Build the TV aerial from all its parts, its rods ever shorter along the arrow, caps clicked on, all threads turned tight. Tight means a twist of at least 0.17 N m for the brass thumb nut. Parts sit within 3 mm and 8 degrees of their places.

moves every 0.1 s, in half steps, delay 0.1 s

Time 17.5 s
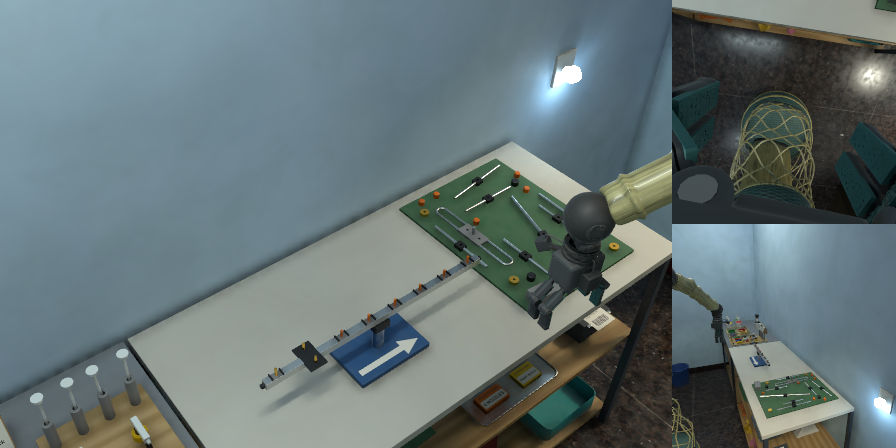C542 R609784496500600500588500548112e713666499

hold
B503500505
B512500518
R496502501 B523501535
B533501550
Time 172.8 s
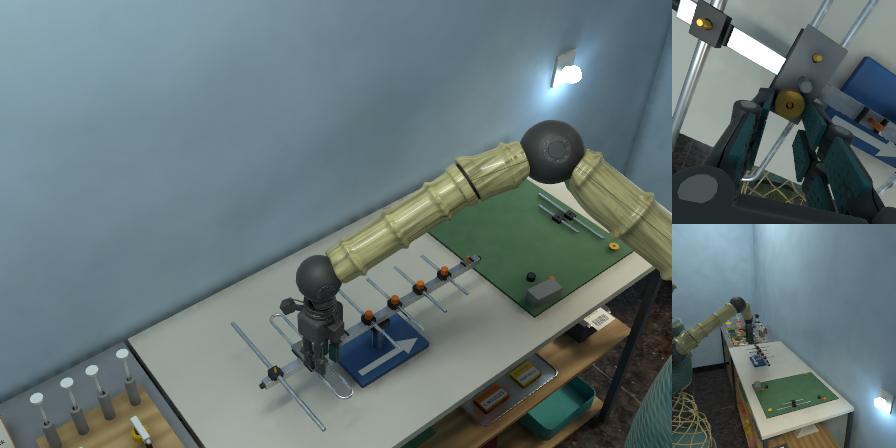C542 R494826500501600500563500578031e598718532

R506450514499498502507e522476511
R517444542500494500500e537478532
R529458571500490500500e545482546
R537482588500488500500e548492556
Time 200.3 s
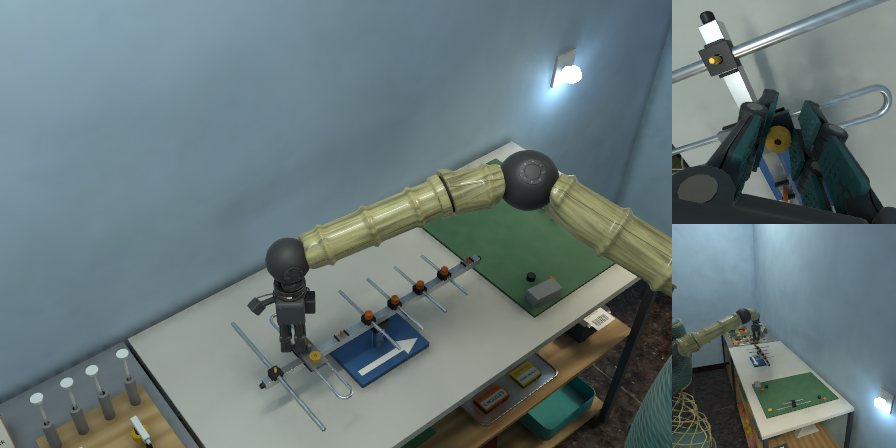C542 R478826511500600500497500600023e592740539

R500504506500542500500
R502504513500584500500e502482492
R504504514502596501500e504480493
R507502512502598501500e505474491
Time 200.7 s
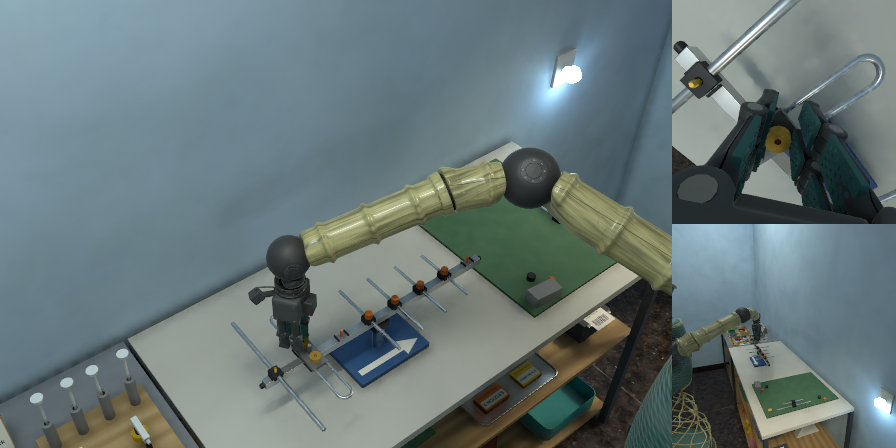C542 R479826513500600500545500589023e593737538

R511502512502600501500e505468489
R512502508502598501500e506466487
R513502506502598501500e506466485
R514502502500598500500e506464481
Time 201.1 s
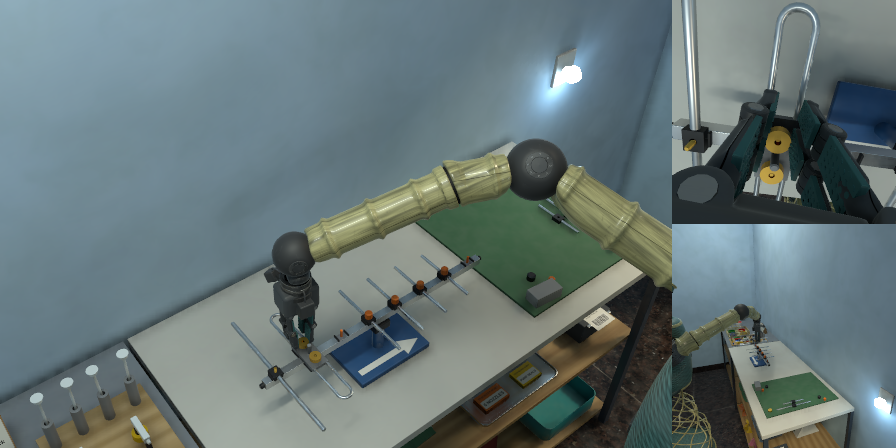C542 R481826516500600500594500534022e594730536

R515502498500598500500e504464478
R514502496500592500510e503464476
R507502496500558500509e501478484
R501500498500514500500
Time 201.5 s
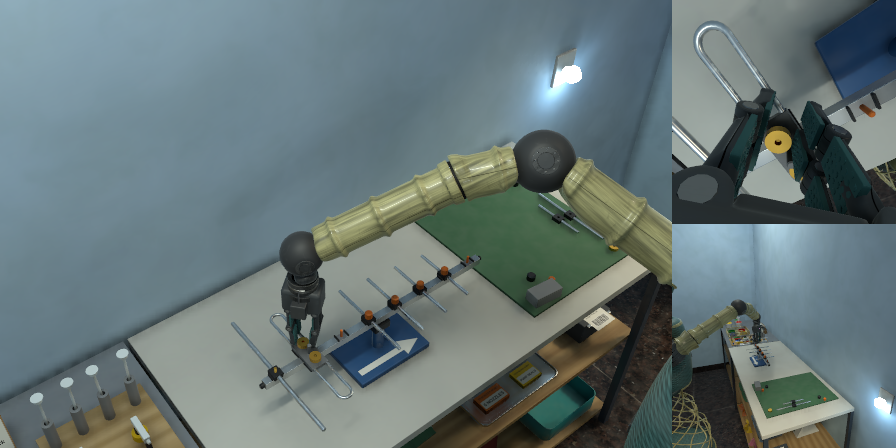C542 R484827516500600500596500473031e595723532

R493498504500458500500
R485498508501412498500e496536522
R480500503501396498500e492544521
R480502496500394500500e492542519
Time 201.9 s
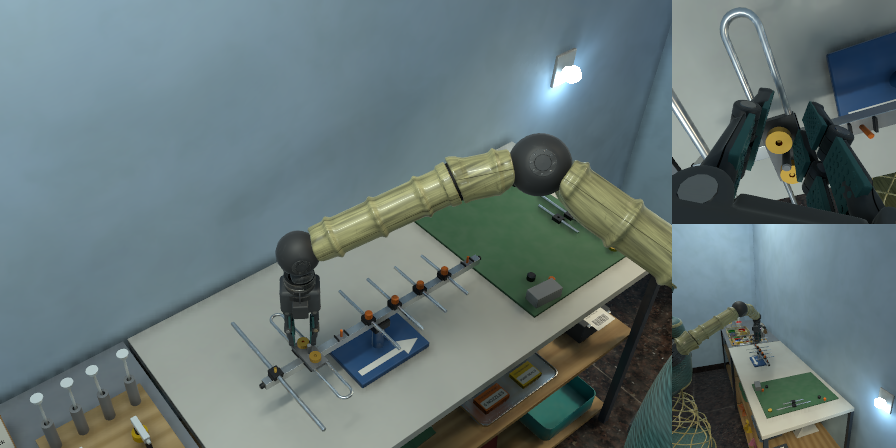C542 R481826517500600500597500525031e594729535

R482500489500392500500e494540515
R485498487500392500500e493536510
R488500484500392500500e494528507
R491502481500392500500e494526507
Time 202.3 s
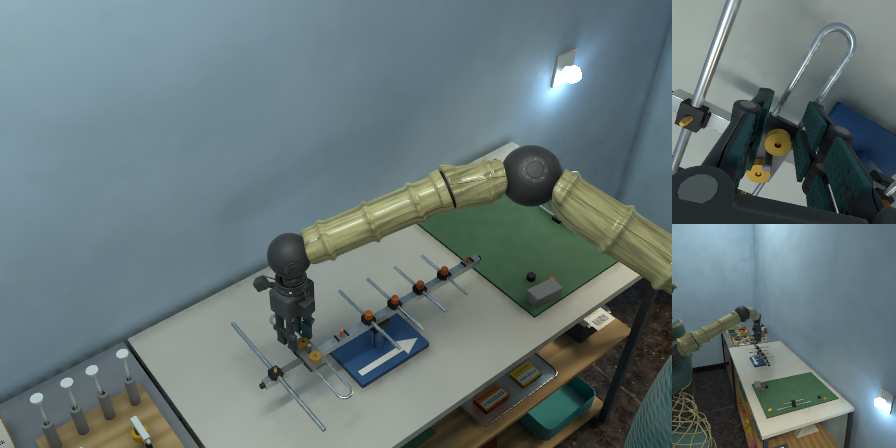C542 R478826514500600500547500589031e592737537

R495500480500394500500e497526510
R499500481500400500483e500520508
R501500490500438500500e499510504
R501500496500486500500e501496498
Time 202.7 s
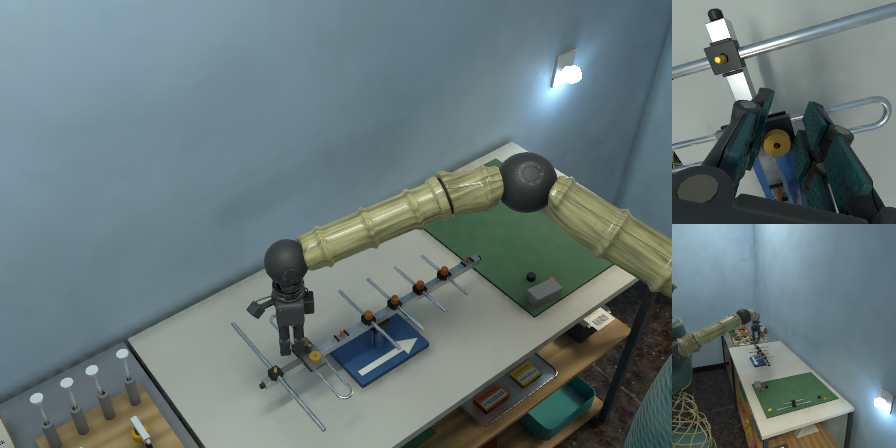C542 R477826510500600500481500598024e592741539

R500500506500540500500
R502500515500584500500
R505500518500604500500
R508500517500608500500e505470489
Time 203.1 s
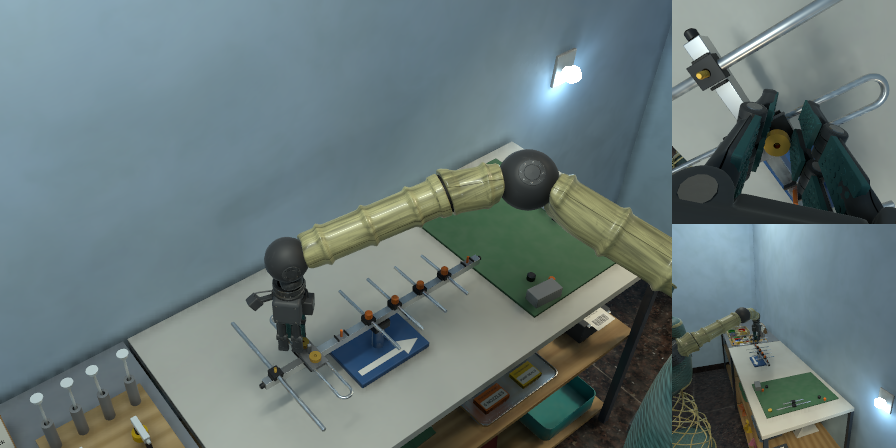C542 R478826513500600500532500595024e592736536

R512498516502606501500e507470492
R515498513502606501500e507466490
R516498509500606500500e506464485
R518498503500606500500e506460479
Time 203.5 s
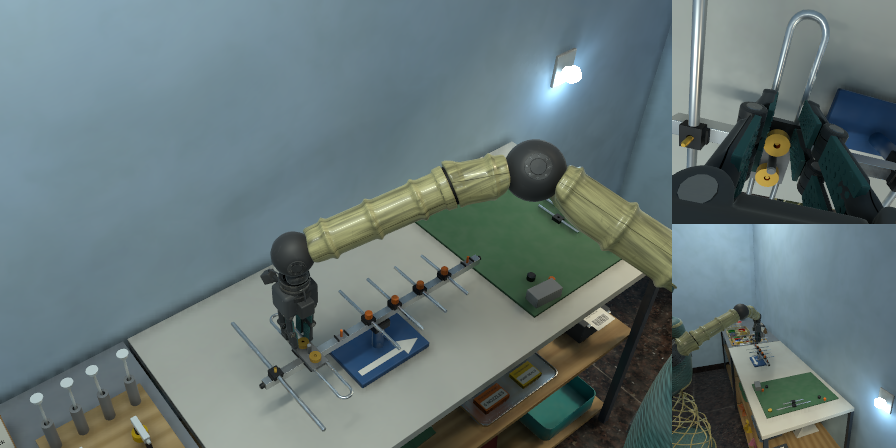C542 R481826517500600500591501541024e594729534

R519498499500606500500e505458476
R518498495500606500500e504458472
R517498492500598500500e503462470
R509498492500560500500
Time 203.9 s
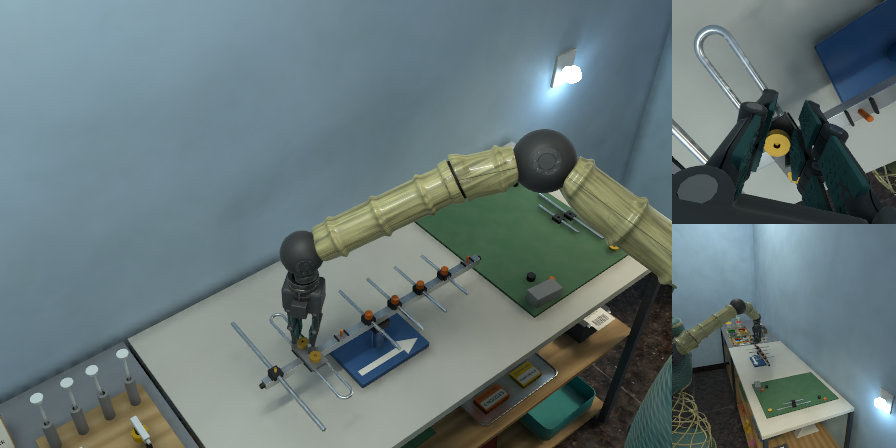C542 R485826517500600501593500464024e595720529

R500498494498520499500
hold
hold
R497498495500500500510
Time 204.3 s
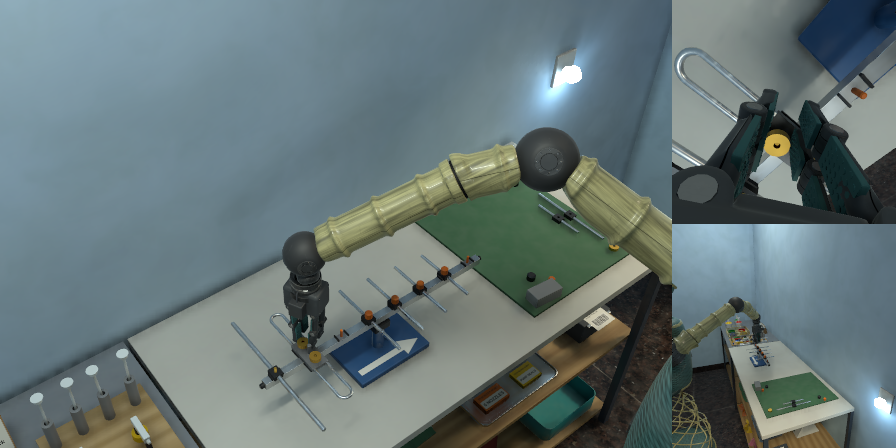C542 R486827517500600500590500456024e595719528

R495498496500494500507
R490498499498456499500e500526527
R484500504498414499500e500544542
R481502507498398499500e496548534
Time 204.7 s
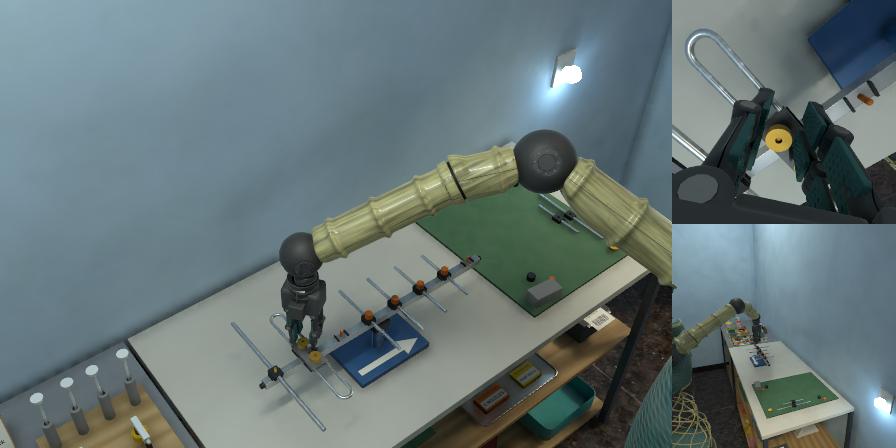C542 R484826516500600500599500488031e595724532

R482502499500396500500e493544523
R481500494500394500500e495538517
R484500491500394500500e492536514
R485500487500394500500e493534510
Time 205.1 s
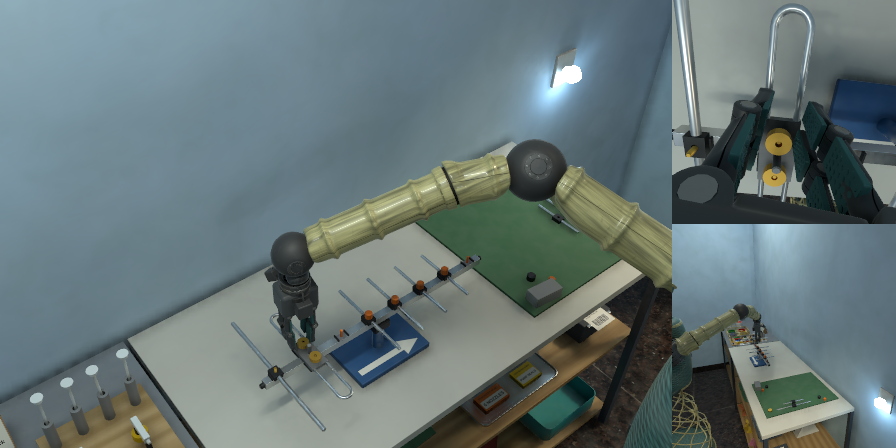C542 R480826516500600500577500563031e593733536

R487500482500394500500e493532508
R492500479500394500500e493530508
R495500482500394500500e498522508
R501502484500402500483e498520508
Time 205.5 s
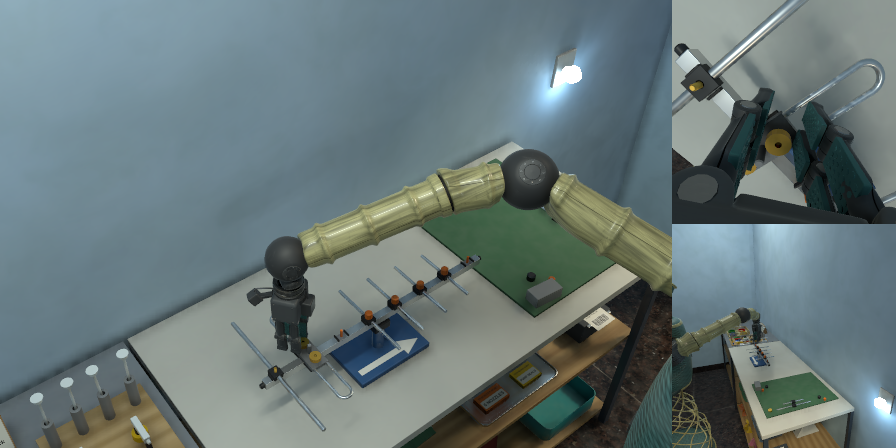C542 R478826511500600500507500600031e592739538

R501498488500440500500e500510506
R501498496500486500500e499496498
R500498508500540500500
R502498515500586500500
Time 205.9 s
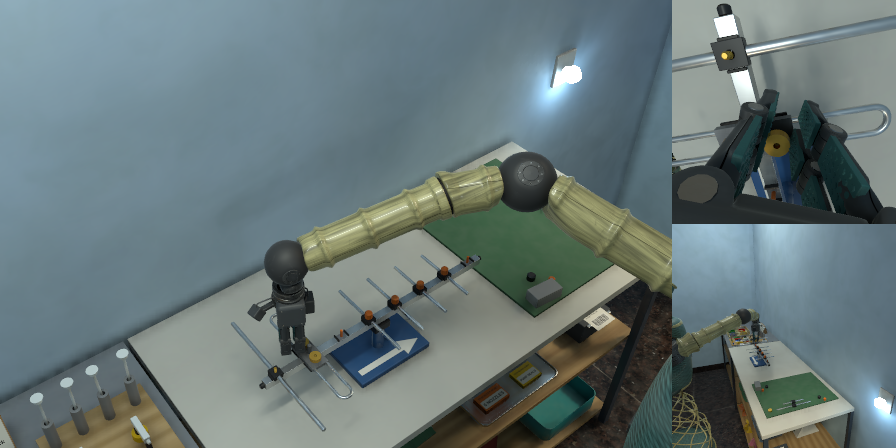C542 R477826511500600500493500600022e592739538

R505498518500604500500
R508498517500608500500e505470489
R511498514502606501500e505470489
R515498513501606498500e506466485
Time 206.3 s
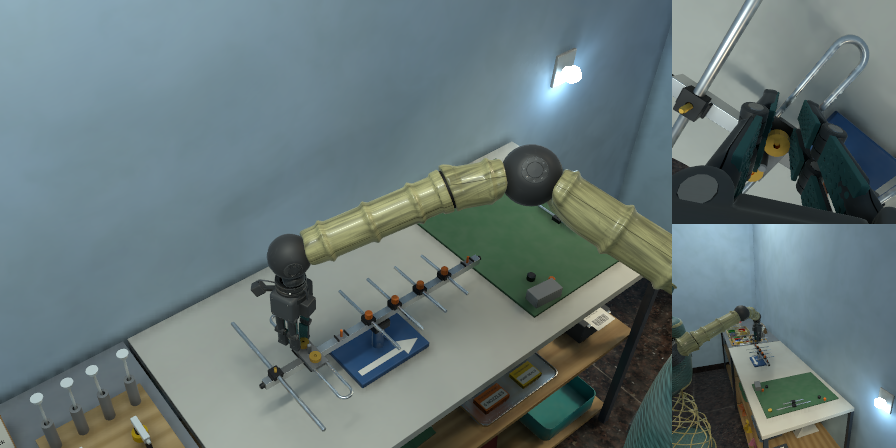C542 R479827515499600500567501574022e593733535

R516498509501606498500e507464483
R518498503501606498500e508460479
R519498499500606500500e505458474
R518498495500606500500e505458470
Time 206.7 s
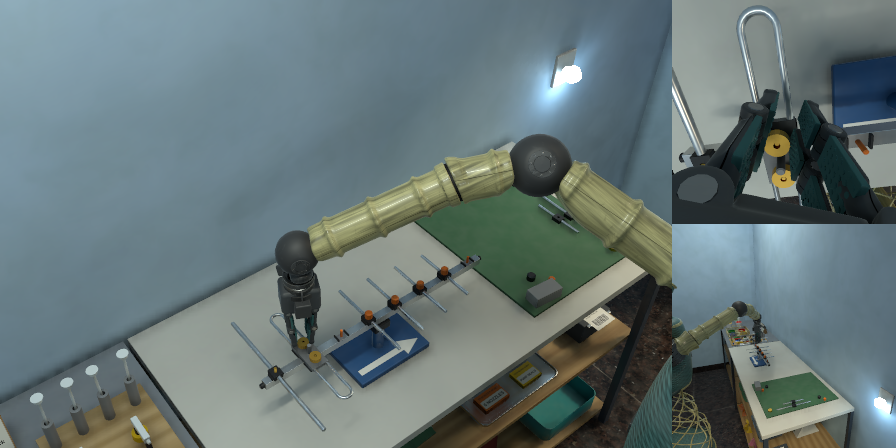C542 R483827517499600500600501502022e595724532

R515498492500598500510e503462470
R509498492500562500509
R501498496501516498500
R493498502501460498500e499526525
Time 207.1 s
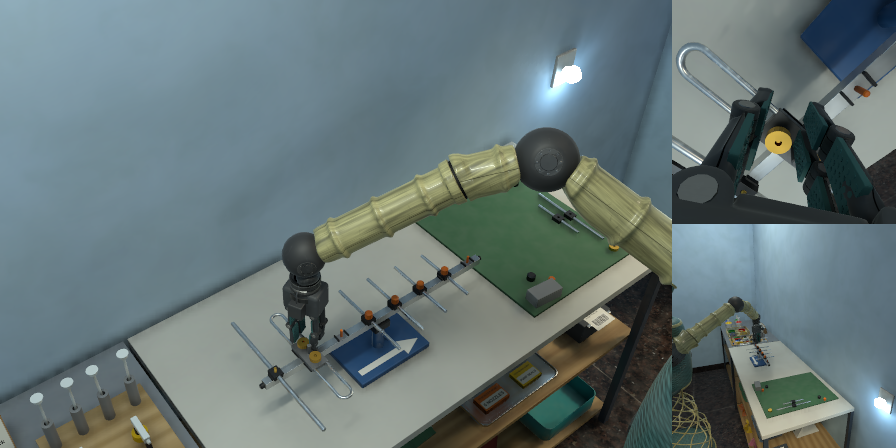C542 R485826516500600500590500457031e595719527

R484498504500414500500
R479502506498396499500e497546532
R480500498500394500500e493546525
R481502492500394500500e492544521
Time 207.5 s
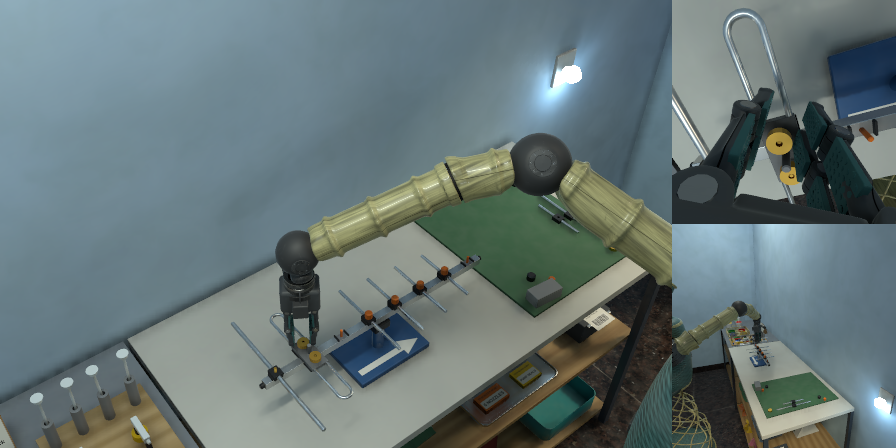C542 R481826516500600500596500528031e594728534

R484500491500394500500e492538514
R487500488500394500500e491534510
R488500484500394500500e493530508
R491500481500396500500e493528508
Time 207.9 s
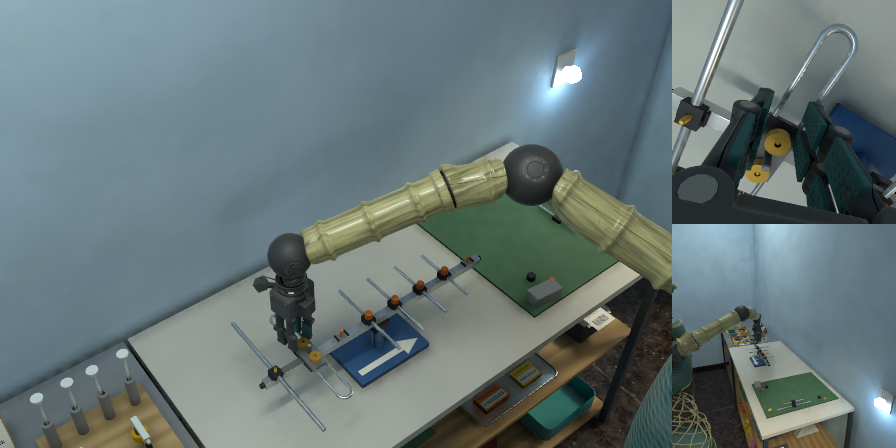C542 R478826514500600500546500589031e592736537

R495500480500394500500e495526509
R501502482500402500483e498518508
R501500488500438500500e500512506
R499498498500486500500e499496496
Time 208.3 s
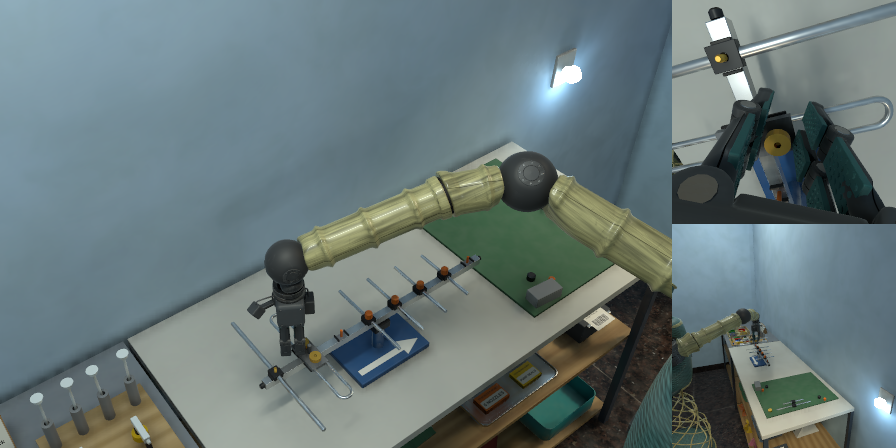C542 R478826510500600500481500598024e592740538

R500500508500542500500
R499500516500586500500
R503500520500604500500e504472487
R507498519502606501500e505472489
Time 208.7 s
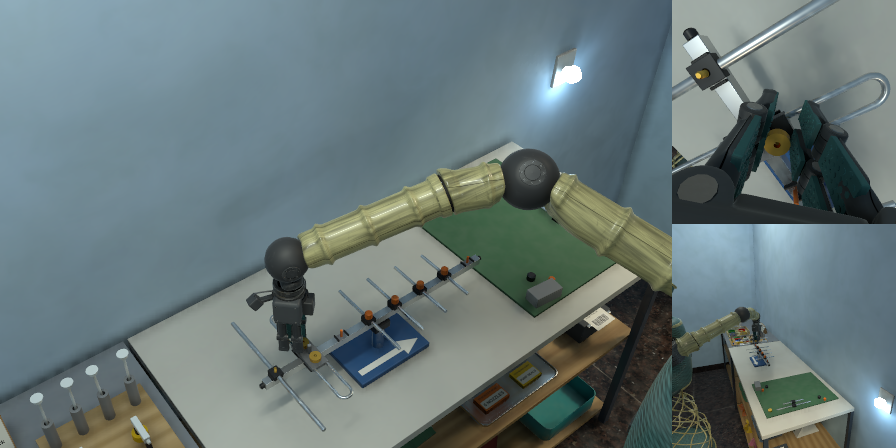C542 R478827513500600499533501594023e592736536

R510498515502604501500e507468490
R513498512502606501500e506466487
R516498509502606501500e507462483
R517498505500606500500e506460479
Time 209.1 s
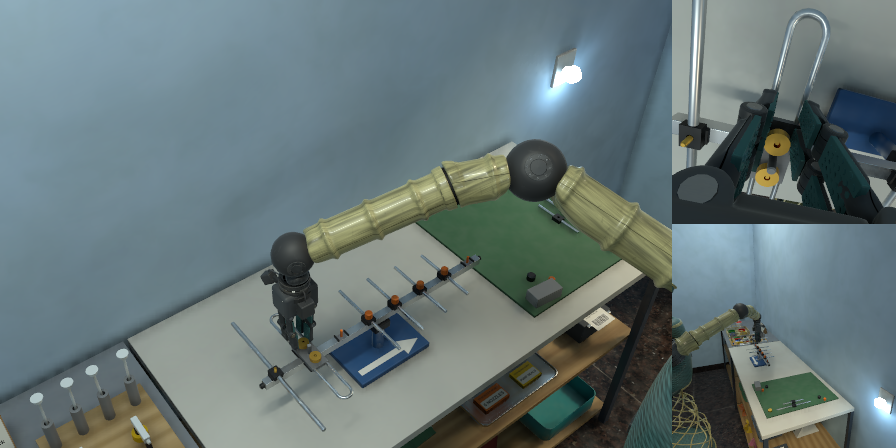C542 R481827516499600500591500541023e594728533

R518498501500606500500e505458474
R518498497500606500500e505458470
R517498492500598500500e503460468
R509498492500560500500
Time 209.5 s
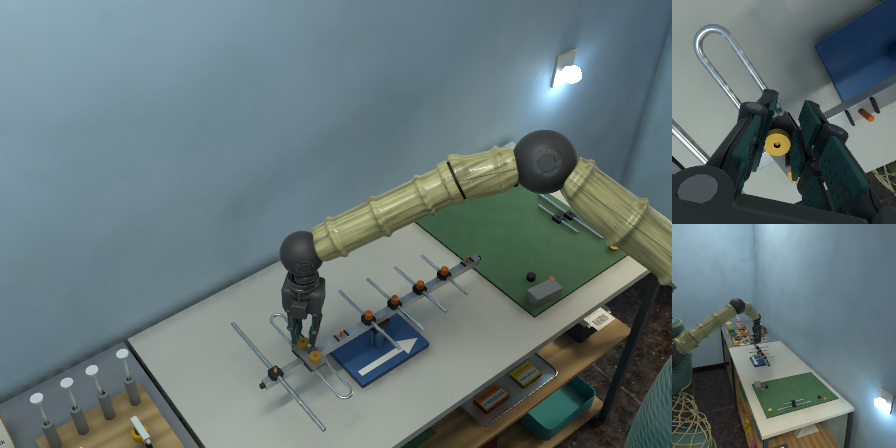C542 R485827517500600500593500464023e595719528

R501498496500520500500
hold
R497498497
R497498497500500500510
R497498497498500499507
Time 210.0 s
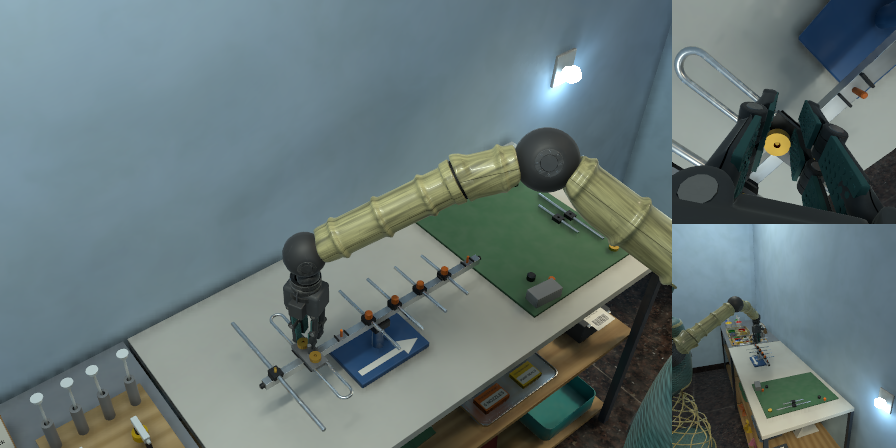C542 R486827516500600501590500456023e595718526

R497498497498494499500
R493500502500456500500e502526530
R484500504500414500500
R480502505500398500500e496546534
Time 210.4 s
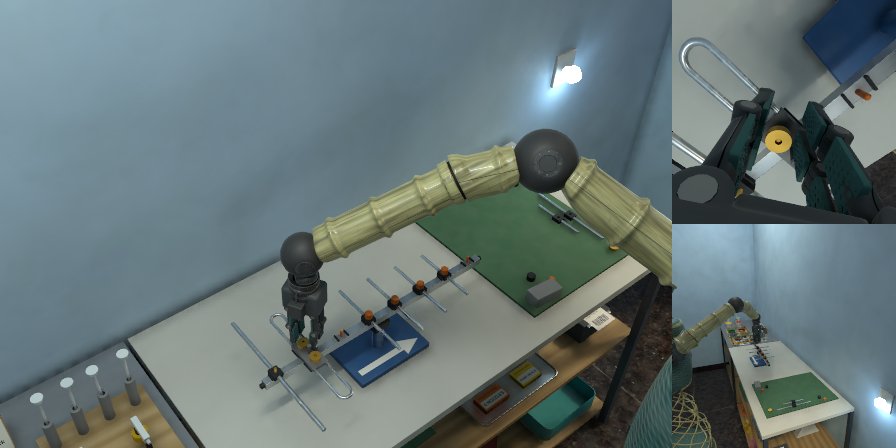C542 R484826516500600500598500478031e594723531

R480500498500394500500e494544527
R481500492500394500500e492540519
R484500491500396500500e492536514
R487500488500394500500e492534512
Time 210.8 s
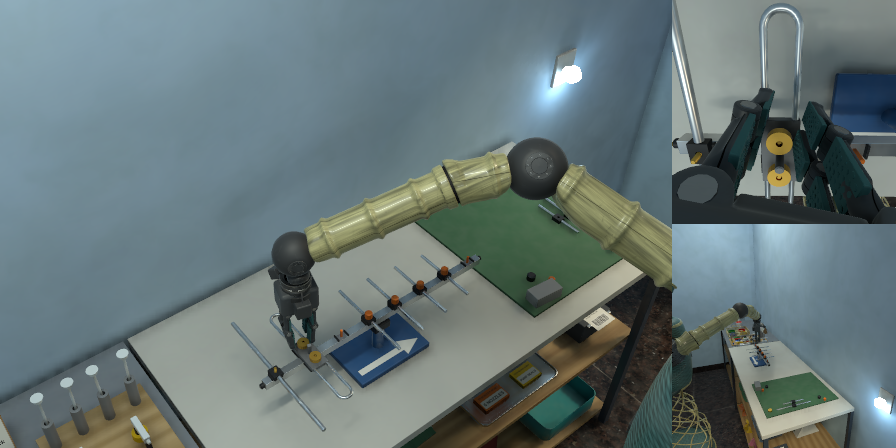C542 R480826515500600500583500555031e593732535

R490500485500394500500e493530510
R491502481500394500500e495530509
R493500481500394500500e496526507
R499500481500402500483e497522510
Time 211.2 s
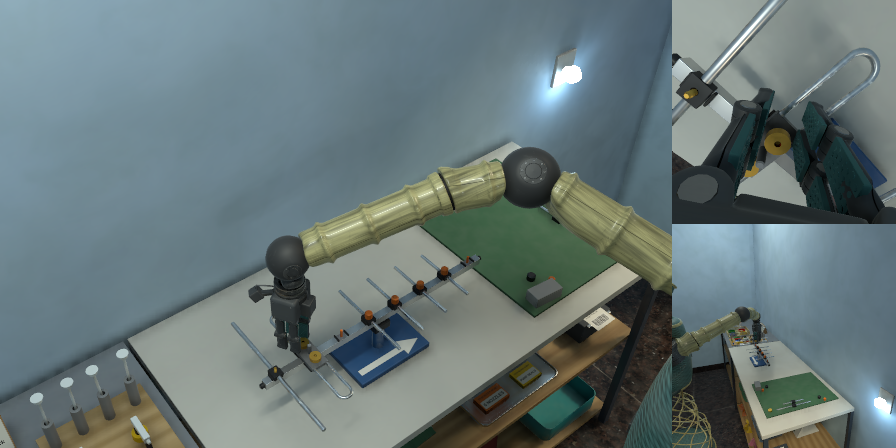C542 R477826512500600500517500599031e592739537

R501500488500440500500
R501500498500486500500
R500500508500542500500e498478485
R501500517500586500500e501468482
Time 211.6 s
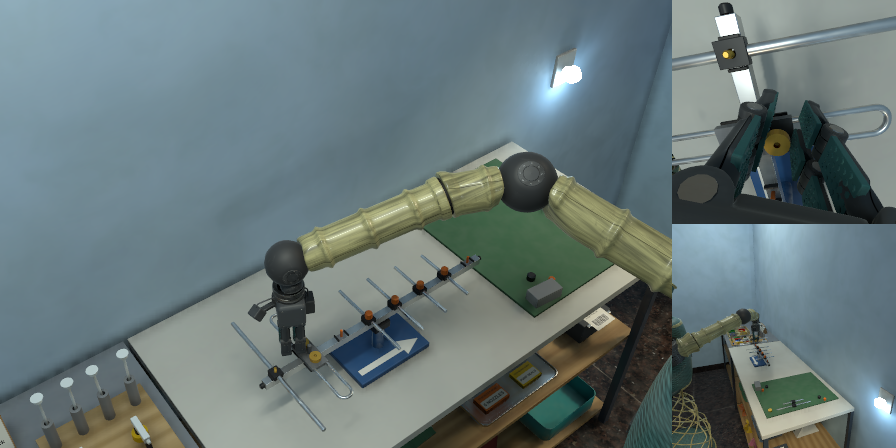C542 R477826510500600500486500599024e591738537

R503500518500602500500e502472486
R508500517500606500500e503472488
R510498515502606501500e506468487
R513498512502604501500e508466488
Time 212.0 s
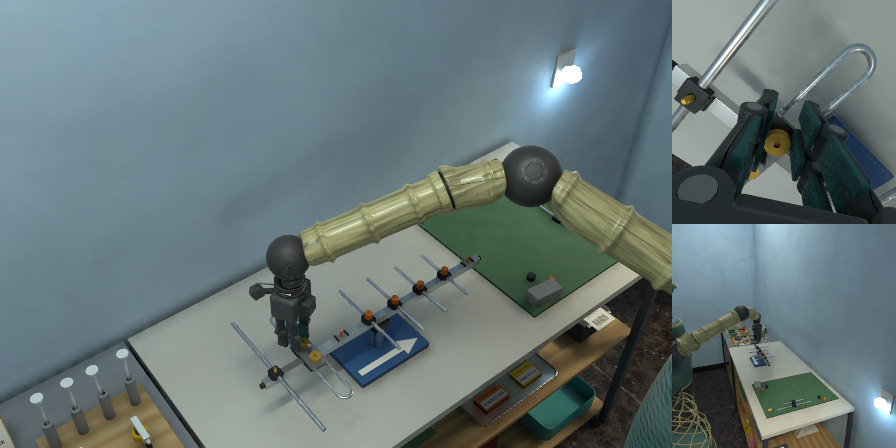C542 R479827515500600500560500580024e593732535

R516498509500606500500e507462483
R517498505500606500500e506460479
R519498499500606500500e505460476
R518498495500606500500e505458470
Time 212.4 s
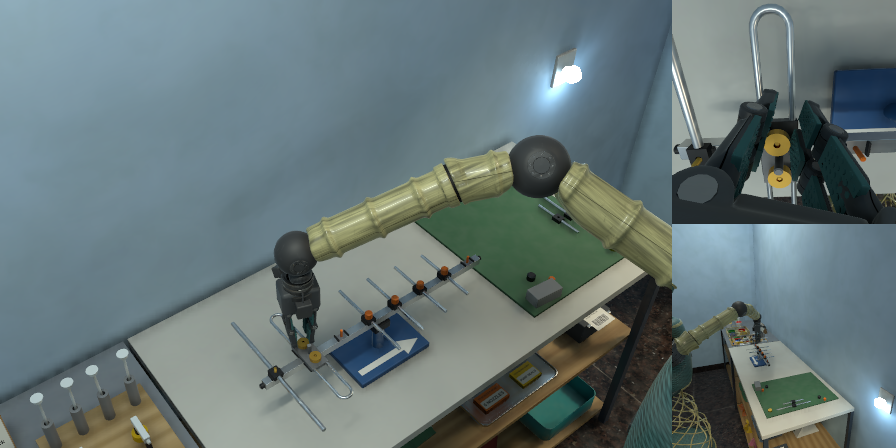C542 R483827517499600500599501512024e594723531

R515498492500598500510e502460465
R509498492500562500507
R499498496500516500500
R493500502500460500500e498526527
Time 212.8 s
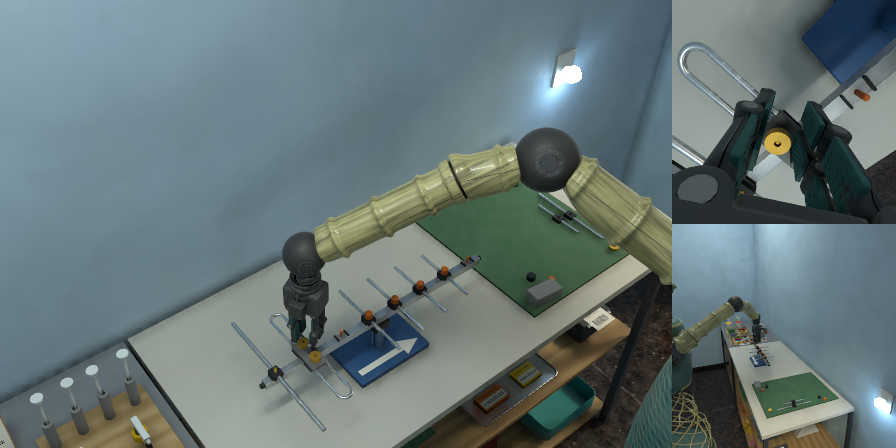C542 R485826516500600501590501456031e595718526

R484500504500414500500
R482502505499396498500e496548534
R480500498501394498500e492548527
R481500494500394500500e492542521
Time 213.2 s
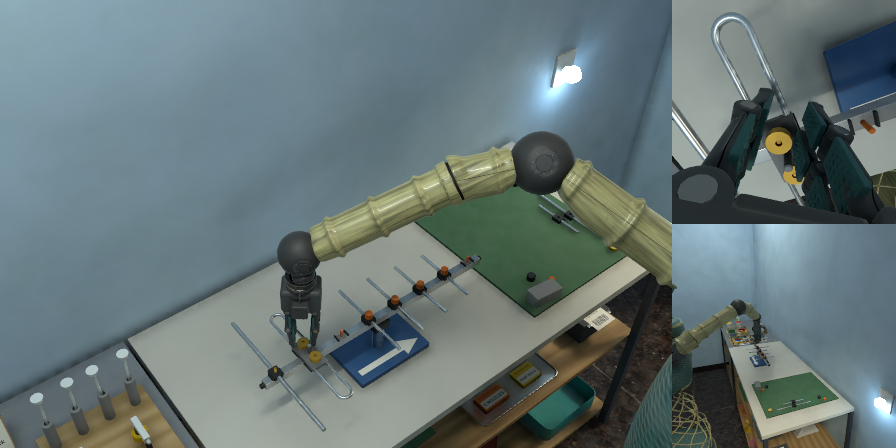C542 R482826516500600500598500518031e594728533

R484500491500394500500e493538517
R485500487500394500500e492536512
R488502484500396500500e493530508
R490500483500396500500e495526509
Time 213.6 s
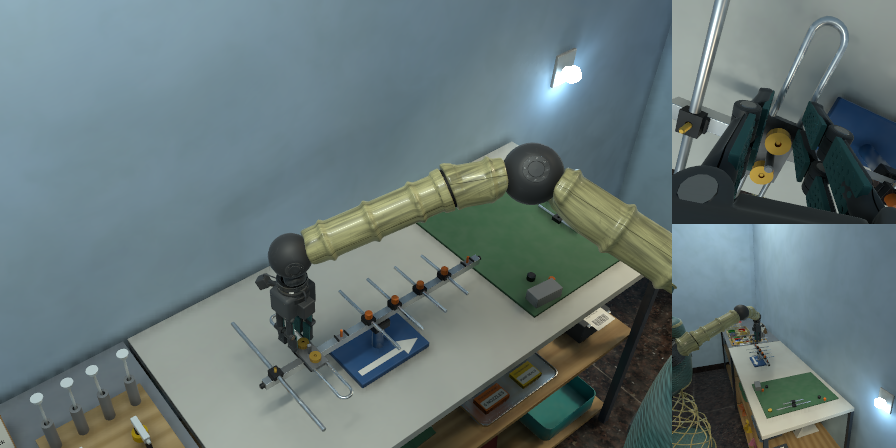C542 R478826514500600500555500584031e592735536

R495500480500394500500e497524510
R499500481500402500483e500518508
R501500488500438500500e500512506
R501498496500484500500e500498500
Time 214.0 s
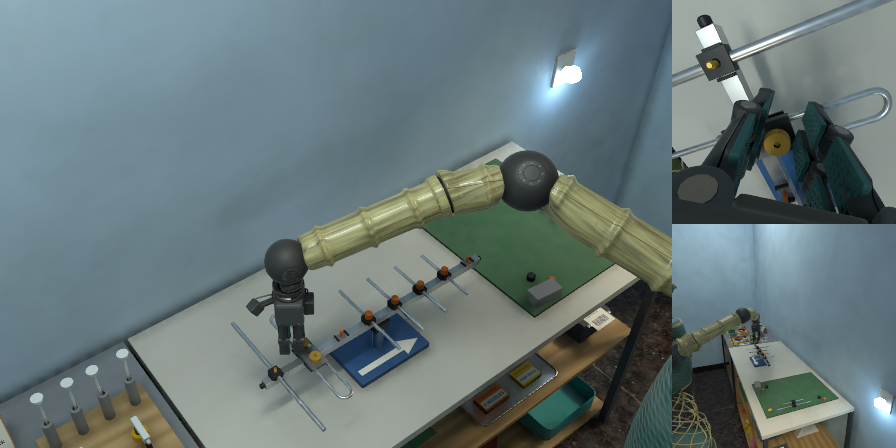C542 R477827510500600500484500599031e592740538

R500500508500542500500
R499500516500586500500
R503498518500602500500
R508498517500604500500
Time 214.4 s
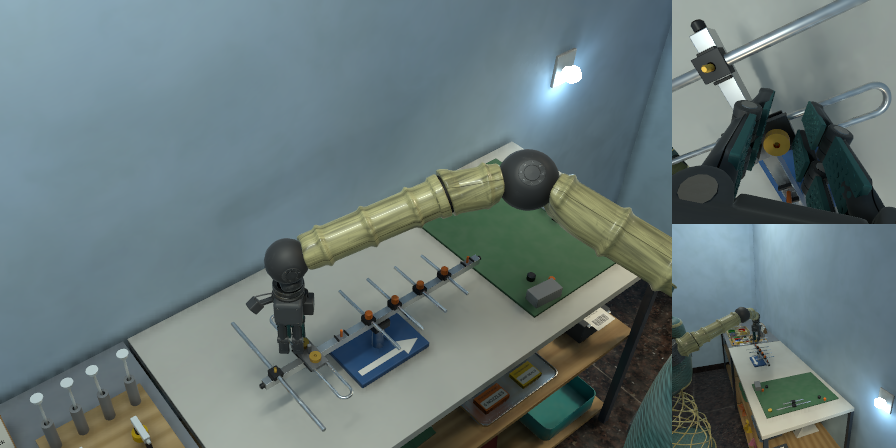C542 R478827512500600500523500597024e592735535

R511498514502604501500e510468488
R515498513502606501500e509468490
R516498509500606500500e508464486
R518498503500606500500e506460479
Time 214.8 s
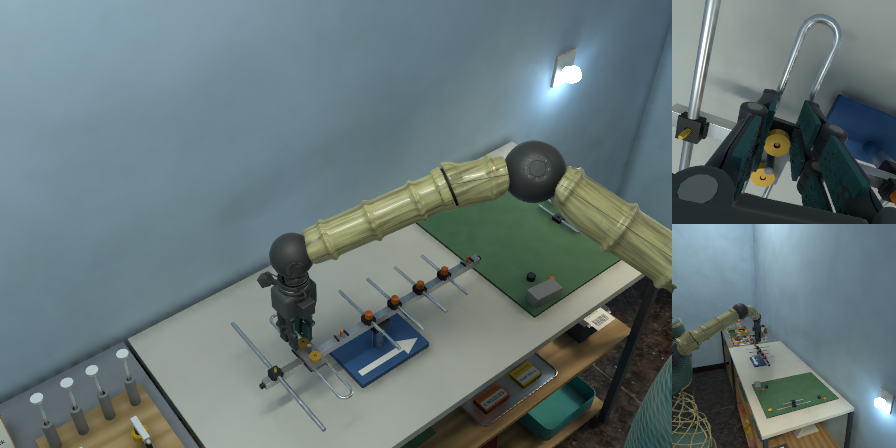C542 R480827516499600500587500550023e593728533

R520498497500606500500e505460474
R519498493498606499500e505458468
R515498490498598499500e502462465
R509498490500560500500e500476477
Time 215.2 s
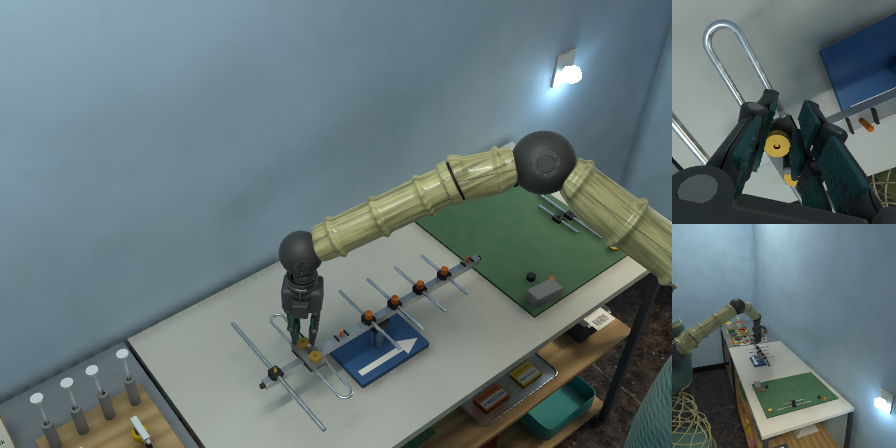C542 R485827517500600500596500472023e595719526

R500496492500520500500
R497498495
hold
R497498495498500501510
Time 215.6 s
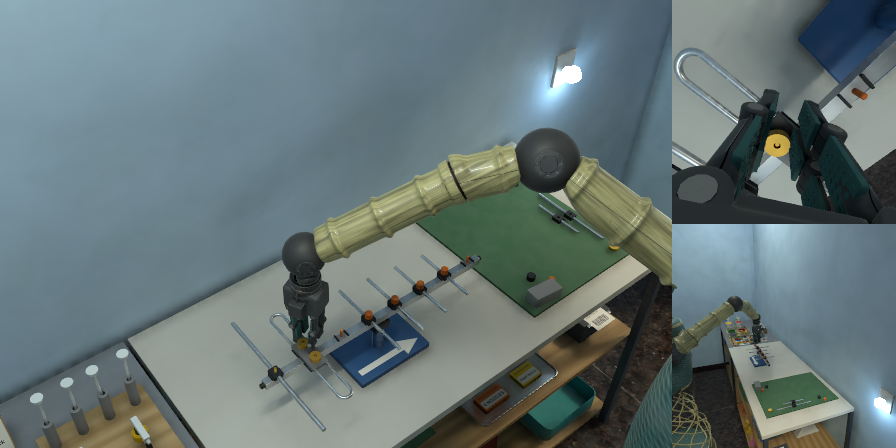C542 R486827517500600501590500456022e594718525

R497498495498500501509
R497498497500494500500
R491500502500456500500e499524525
R484500504500414500500e500544544
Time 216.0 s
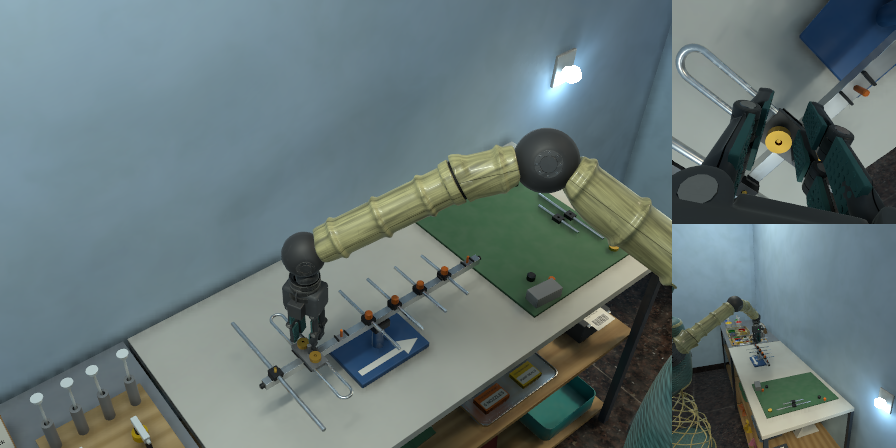C542 R485826516500600500592500461031e594720527

R481502507500398500500e497548539
R482500499500394500500e495542526
R482498491500394500500e492538519
R482500489500394500500e492536514
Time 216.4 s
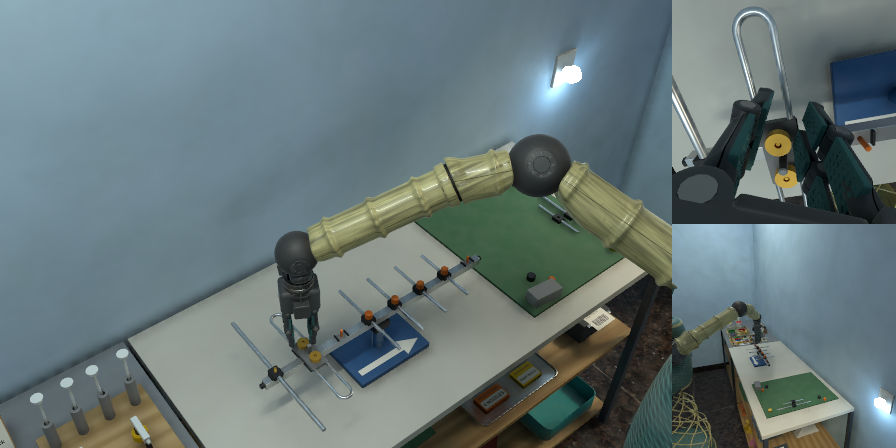C542 R481826516500600500593500538031e593729534

R484502489500394500500e492536512
R487502486500394500500e493534510
R493500481500396500500e495528511
R498500479500396500500e497524512
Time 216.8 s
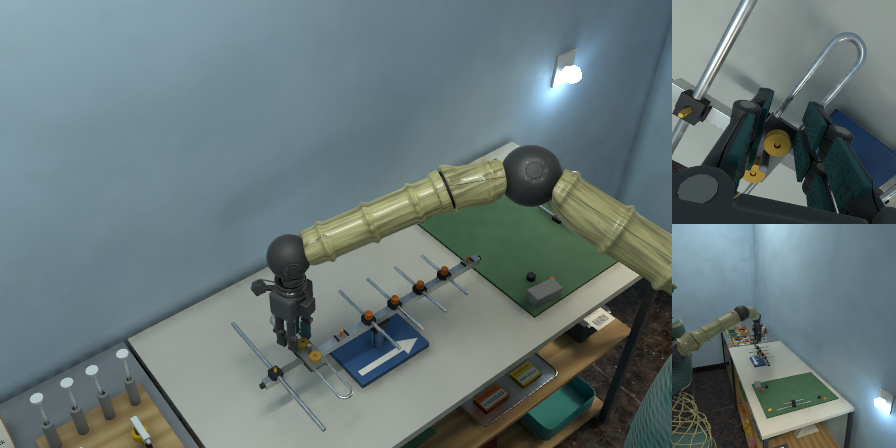C542 R478827513500600500536500593031e592737536

R499498481500402500483e497520510
R501500488500438500500
R499500498500486500500
R498500508500540500500e498482485
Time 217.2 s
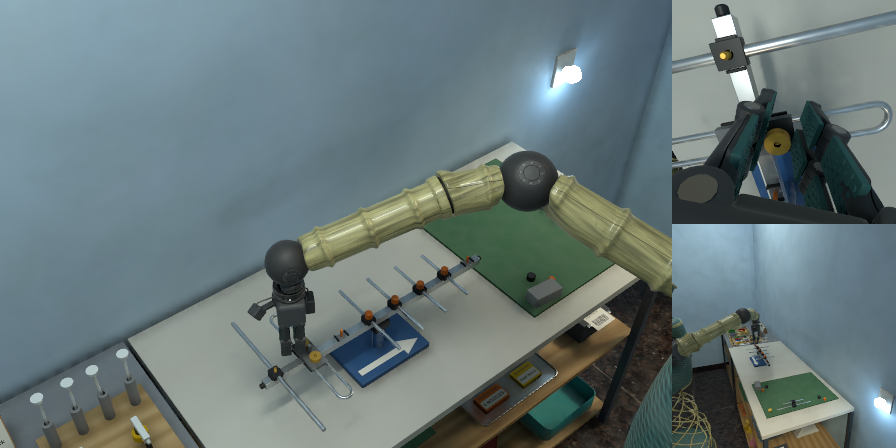C542 R478826510500600500481500598024e592739538

R499500516500584500500e499470481
R503500518502604501500e503470484
R507500519502608501500e504470487
R510500515500606500500e504468485
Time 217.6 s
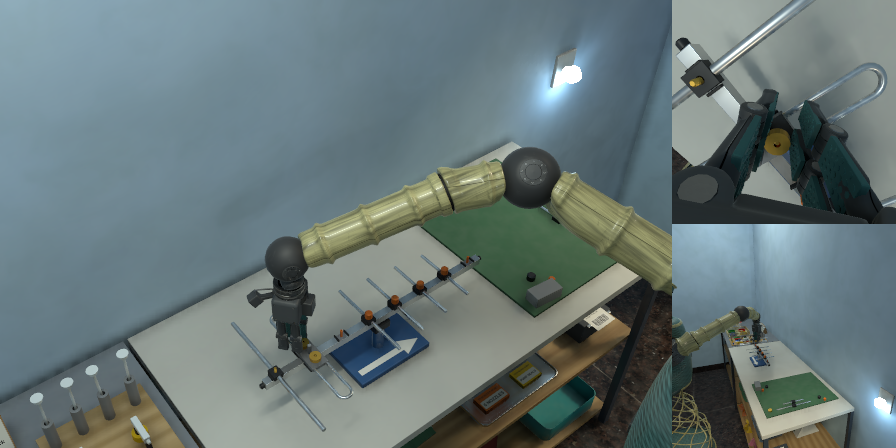C542 R478827514500600500542500591023e592733534

R513500512500606500500e506466485
R516498509502606501500e507462483
R517498505501606498500e507460477
R518498501501606498500e504460472
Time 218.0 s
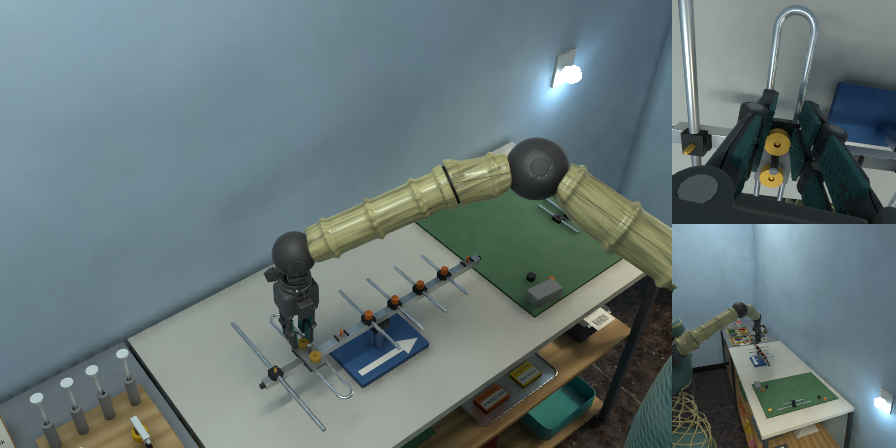C542 R481827517499600500595501532023e594725531

R518498495500608500500e503458468
R517498490500600500510e504462466
R509498492500560500508e500478477
R501498498500510500500
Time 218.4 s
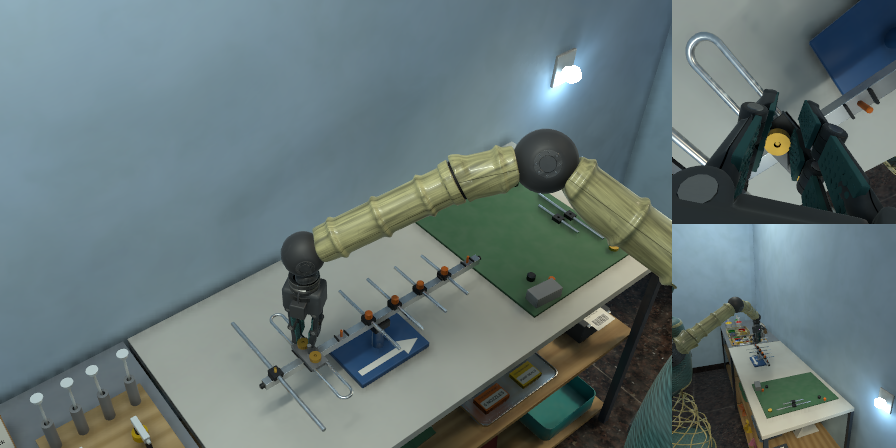C542 R485827516500600500591500459033e594717525

R491500504498454499500e499524525
R484500504498412499500e498546543
R480502503500396500500e495548538
R479500500500394500500e492544527
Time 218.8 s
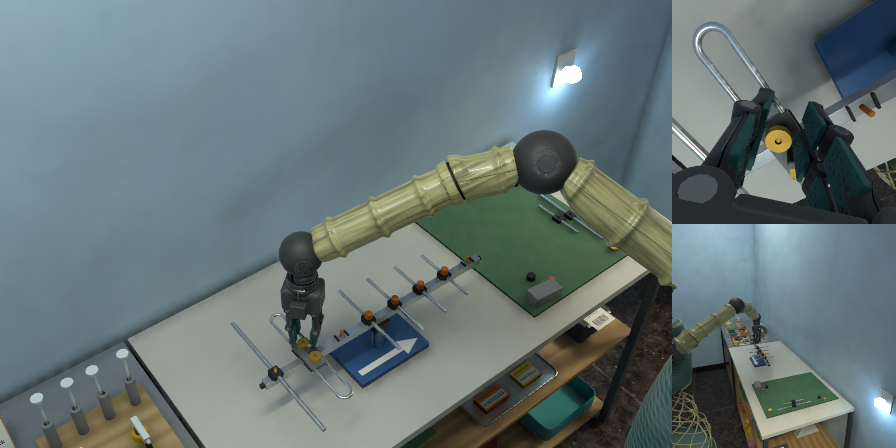C542 R483827516500600500600500500031e594725531

R481500492500394500500e492542521
R484500489502394501500e493538517
R487500488502394501500e492534512
R490500485500396500500e493530510
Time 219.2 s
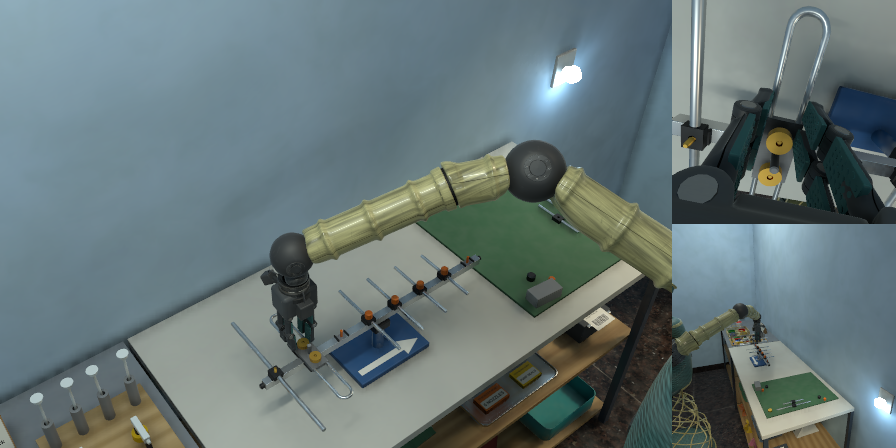C542 R479826515500600500569500573031e592733535

R490500483500396500500e493528508
R495502480500394500500e497526512
R499500481500404500483e497520510
R501500490500442500500
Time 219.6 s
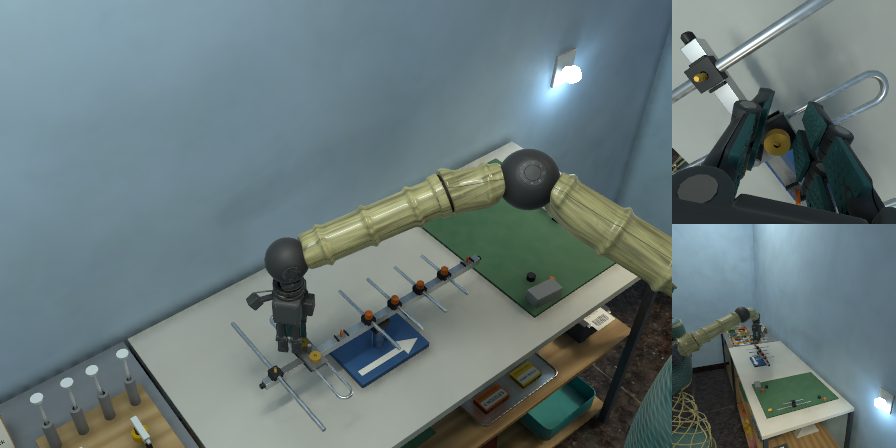C542 R477826511500600500496500600031e592739537

R501500498500490500500
R500500508500550500500e498478485
R501500517500592500500e500468479
R505500518500606500500e503470484
